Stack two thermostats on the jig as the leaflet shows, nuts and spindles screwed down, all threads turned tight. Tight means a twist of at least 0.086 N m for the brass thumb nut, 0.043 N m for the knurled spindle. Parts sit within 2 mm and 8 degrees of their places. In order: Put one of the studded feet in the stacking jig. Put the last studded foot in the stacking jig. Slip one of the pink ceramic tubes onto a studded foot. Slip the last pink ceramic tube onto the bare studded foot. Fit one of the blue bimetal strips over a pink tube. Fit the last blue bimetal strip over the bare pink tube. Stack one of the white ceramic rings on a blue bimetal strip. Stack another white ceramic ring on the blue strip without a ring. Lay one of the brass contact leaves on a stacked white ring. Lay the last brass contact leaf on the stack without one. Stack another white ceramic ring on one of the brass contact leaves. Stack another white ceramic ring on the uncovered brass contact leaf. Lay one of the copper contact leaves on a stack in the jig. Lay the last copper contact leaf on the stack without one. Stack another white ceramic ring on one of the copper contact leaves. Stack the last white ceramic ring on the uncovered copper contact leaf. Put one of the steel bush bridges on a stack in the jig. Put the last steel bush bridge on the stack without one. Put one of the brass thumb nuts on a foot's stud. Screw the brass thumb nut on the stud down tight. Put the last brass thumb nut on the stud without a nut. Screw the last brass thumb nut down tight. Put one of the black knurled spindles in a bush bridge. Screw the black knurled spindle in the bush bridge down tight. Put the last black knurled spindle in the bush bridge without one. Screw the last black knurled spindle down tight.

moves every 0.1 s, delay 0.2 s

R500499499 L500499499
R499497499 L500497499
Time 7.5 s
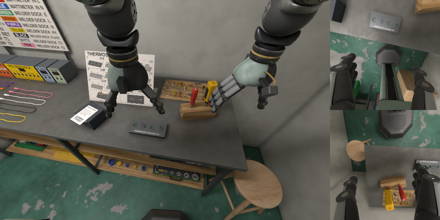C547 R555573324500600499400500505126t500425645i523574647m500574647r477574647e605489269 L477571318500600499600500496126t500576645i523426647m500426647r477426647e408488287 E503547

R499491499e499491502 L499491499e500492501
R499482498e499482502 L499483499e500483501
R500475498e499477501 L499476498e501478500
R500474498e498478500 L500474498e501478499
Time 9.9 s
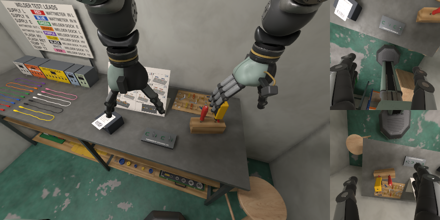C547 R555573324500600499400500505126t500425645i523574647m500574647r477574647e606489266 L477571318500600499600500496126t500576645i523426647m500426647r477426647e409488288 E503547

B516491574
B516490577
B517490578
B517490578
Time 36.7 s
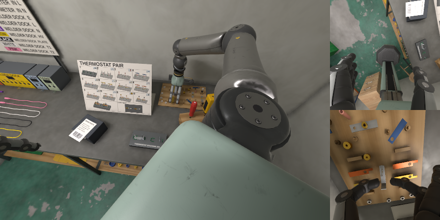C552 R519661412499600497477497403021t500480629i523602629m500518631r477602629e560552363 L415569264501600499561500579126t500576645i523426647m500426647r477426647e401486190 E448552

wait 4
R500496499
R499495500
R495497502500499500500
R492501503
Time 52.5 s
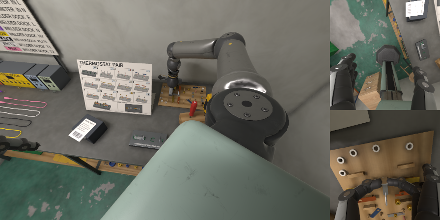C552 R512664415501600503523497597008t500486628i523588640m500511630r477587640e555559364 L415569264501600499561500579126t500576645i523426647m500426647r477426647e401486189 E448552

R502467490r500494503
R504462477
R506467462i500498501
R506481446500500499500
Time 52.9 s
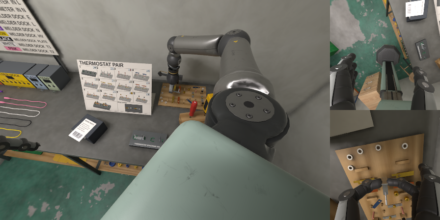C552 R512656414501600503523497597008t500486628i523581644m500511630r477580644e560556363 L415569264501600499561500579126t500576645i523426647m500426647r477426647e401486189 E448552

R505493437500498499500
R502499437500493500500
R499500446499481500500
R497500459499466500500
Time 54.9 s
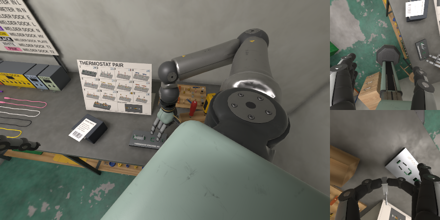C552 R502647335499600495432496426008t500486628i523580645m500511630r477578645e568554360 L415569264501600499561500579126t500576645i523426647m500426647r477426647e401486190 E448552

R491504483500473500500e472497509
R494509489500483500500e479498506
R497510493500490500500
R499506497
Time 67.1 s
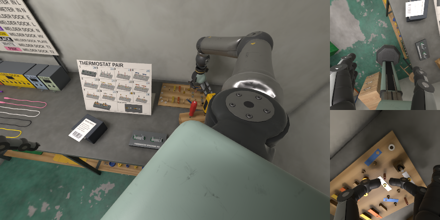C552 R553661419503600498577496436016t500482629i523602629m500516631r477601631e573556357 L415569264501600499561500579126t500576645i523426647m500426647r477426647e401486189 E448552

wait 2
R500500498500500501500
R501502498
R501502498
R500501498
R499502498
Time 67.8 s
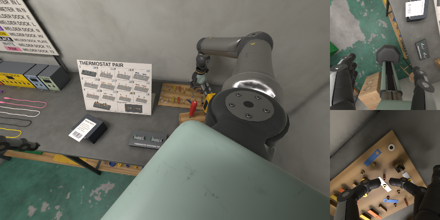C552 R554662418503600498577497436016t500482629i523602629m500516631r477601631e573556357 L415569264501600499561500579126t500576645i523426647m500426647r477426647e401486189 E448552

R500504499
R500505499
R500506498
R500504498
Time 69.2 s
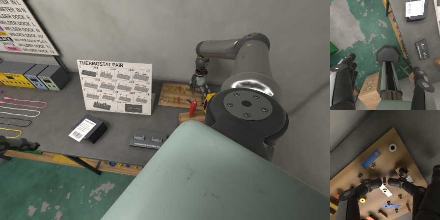C552 R553666418502600498577497436009t500486629i523602629m500512631r477601631e571557358 L415569264501600499561500579126t500576645i523426647m500426647r477426647e401486189 E448552

Rt500504500m500495500
Rt500500498m500498498r500502498
Rt500501497i500495504m500495496r500499501
Ri500494505r500496503
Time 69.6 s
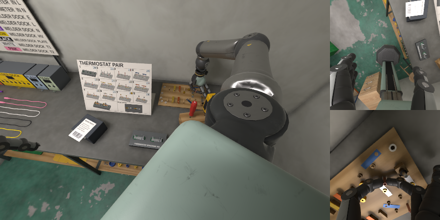C552 R553665418502600498577497436003t500489630i523602629m500509632r477600631e571557358 L415569264501600499561500579126t500576645i523426647m500426647r477426647e401486189 E448552

Rt500503499i500494505m500495498r500495504
Ri500494505r500495504
Rt500503499i500494505r500493505
Ri500493505r500495503
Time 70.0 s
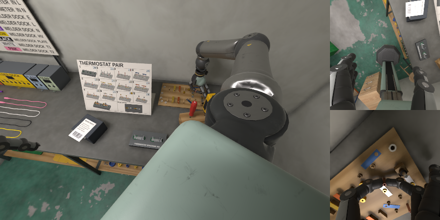C552 R553666418502600498577497436003t500488628i523596634m500508630r477596635e571557358 L415569264501600499561500579126t500576645i523426647m500426647r477426647e401486189 E448552

R500497498
R500494498r500497502
R500486498i500497502r500495503
R499477498
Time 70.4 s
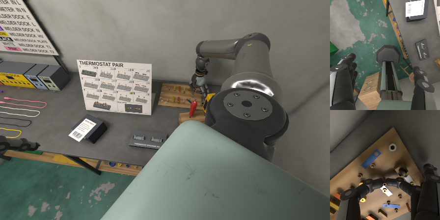C552 R553665418502600498577497436003t500488629i523589639m500508630r477590639e571557358 L415569264501600499561500579126t500576645i523426647m500426647r477426647e401486189 E448552

R493470493500496500500
R484465483500489500500i500498501m500495497r500497501
R473469473500482499500
R463480464500476499500r500498501
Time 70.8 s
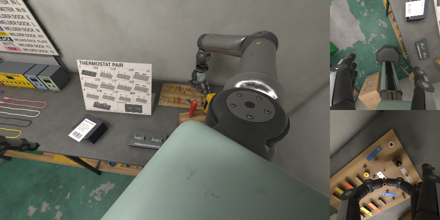C552 R551655416502600498580497440002t500488629i523587641m500508630r477585642e575555356 L415569264501600499561500579126t500576645i523426647m500426647r477426647e401486189 E448552

R456490458500471499500
R454496455500470499500i500498501
R453499454500469499500
R454499455500470500500
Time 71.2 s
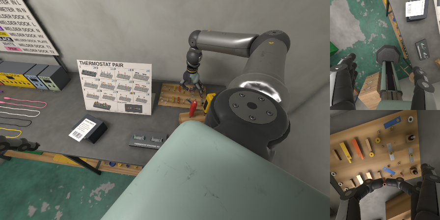C552 R535647401504600500596496473002t500488629i523585642m500508630r477583643e581553353 L415569264501600499561500579126t500576645i523426647m500426647r477426647e401486190 E448552

R454499455500470500500
R453499455501469500500e478498513 Le500500501
R453499455501469500500
R452497455501469500500
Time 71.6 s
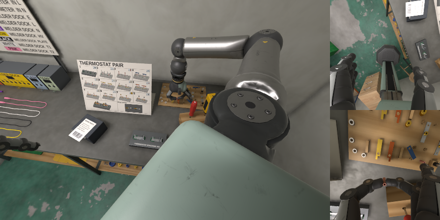C552 R515648382504600503598495519002t500488629i523584642m500508630r477583643e577553355 L415569264501600499561500579126t500576645i523426647m500426647r477426647e401486190 E448552

R454499453500469499500
R455499455500470500500
R454499455501470501500e451496516
R455499455501470501500e443490513 Le499500502
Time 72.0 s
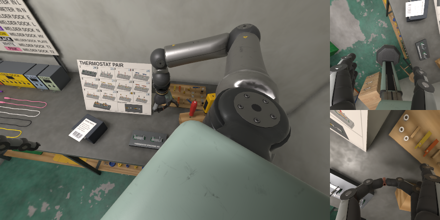C552 R495647363503600506579494561002t500488629i523584642m500508630r477583643e563552362 L415569264501600499561500579126t500576645i523426647m500426647r477426647e401486190 E448552

R454499455501470500500e438488510
R456499457501471500500e435487504
R461499461500474501500e443489499
R468499467500478501500e453494496
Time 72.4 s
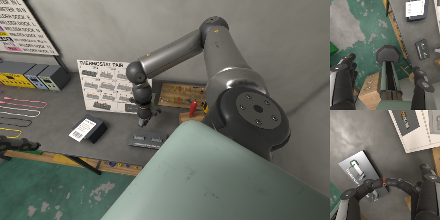C552 R475647344499600508544493589002t500488629i523584642m500508630r477583643e539548368 L415569264501600499561500579126t500576645i523426647m500426647r477426647e401486190 E448552

R476503475500484501500
R485509484500490501500
R493510492500495500500
R498506497
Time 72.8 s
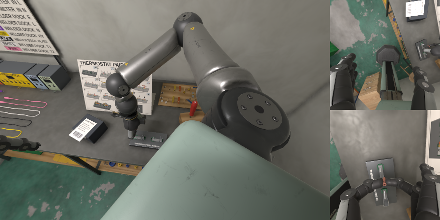C552 R462649332496600508516493598002t500488629i523584642m500508630r477583643e518546367 L415569264501600499561500579126t500576645i523426647m500426647r477426647e402486190 E448552

R500502499500500501500
hold
R501499499
hold
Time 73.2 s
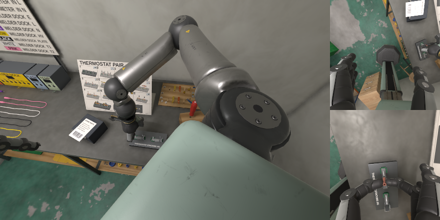C552 R461651331496600508514493599002t500488629i523584642m500508630r477583643e515547366 L415569264501600499561500579126t500576645i523426647m500426647r477426647e402486190 E448552

hold
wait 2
R501500500
hold
hold
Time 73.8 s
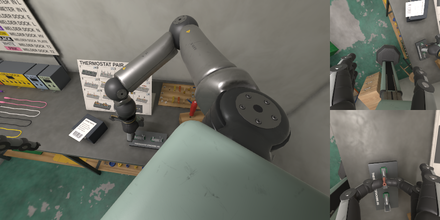C552 R461651331496600508514493599002t500488629i523584642m500508630r477583643e515547366 L415569264501600499561500579126t500576645i523426647m500426647r477426647e402486190 E448552

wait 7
R500500499500500499500
R500501499500500498500
hold
R500500499500500499500
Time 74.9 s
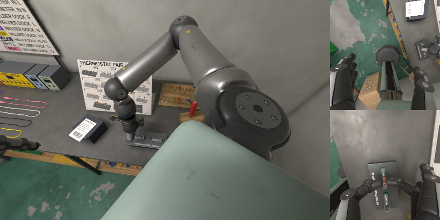C552 R461652331497600508514493599002t500488629i523584642m500508630r477583643e515548366 L415569264501600499561500579126t500576645i523426647m500426647r477426647e402486190 E448552

R500501499499500498500
hold
R501501499500500499500
R501501499500500498500
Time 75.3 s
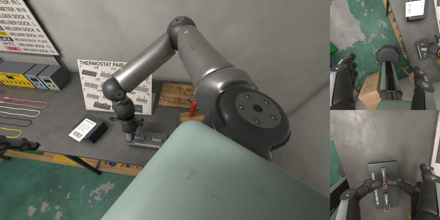C552 R461652331499600507514493599002t500488629i523584642m500508630r477583643e513548366 L415569264501600499561500579126t500576645i523426647m500426647r477426647e402486190 E448552

hold
R500501499500500499500
R500502499
hold
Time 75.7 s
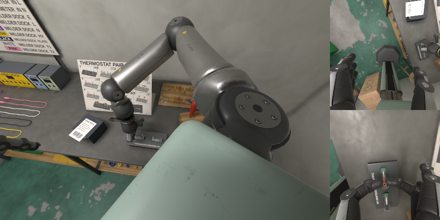C552 R461653331501600507513493599002t500488629i523584642m500508630r477583643e512548366 L415569264501600499561500579126t500576645i523426647m500426647r477426647e402486190 E448552

R501501499
R501501499
R500501499
R500502499
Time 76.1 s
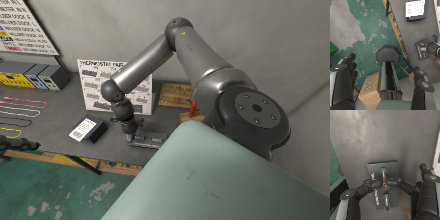C552 R461654331502600507513493599002t500488629i523584642m500508630r477583643e511549365 L415569264501600499561500579126t500576645i523426647m500426647r477426647e402486190 E448552

R500503499
R501504499
R501505499
R501505499
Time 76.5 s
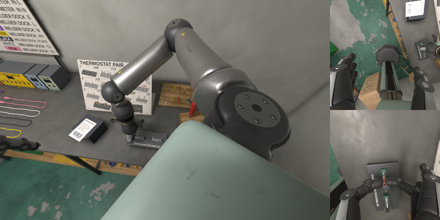C552 R461655331502600507513493599002t500488629i523584642m500508630r477583643e511549365 L415569264501600499561500579126t500576645i523426647m500426647r477426647e402486190 E448552

R501505499
R500505499
R500505499
R500505500
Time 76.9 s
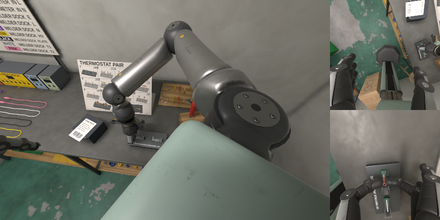C552 R461658331502600507513493599002t500488629i523584642m500508630r477583643e511551365 L415569264501600499561500579126t500576645i523426647m500426647r477426647e402486190 E448552

R501505500
R501505499
R501505499
R501505499
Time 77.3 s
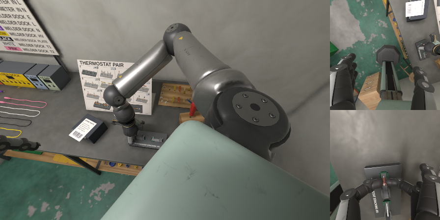C552 R461660331502600507513493599002t500488629i523584642m500508630r477583643e510552365 L415569264501600499561500579126t500576645i523426647m500426647r477426647e402486190 E448552

R500504499
R500503499
hold
R500499499
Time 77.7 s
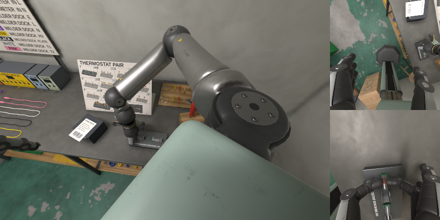C552 R461663331502600507513493599002t500488628i523584642m500508630r477583643e510554365 L415569264501600499561500579126t500576645i523426647m500426647r477426647e402486190 E448552

hold
hold
hold
R501499499
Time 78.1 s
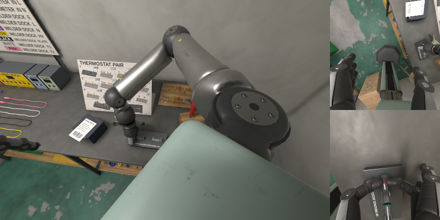C552 R461662331502600507513493599002t500488628i523584642m500508630r477583643e510554365 L415569264501600499561500579126t500576645i523426647m500426647r477426647e402486190 E448552

hold
Rt500502500i500499500m500496499
Rt500501500m500499500
Rt500499500i500501500m500500499
Ri500501500m500501499
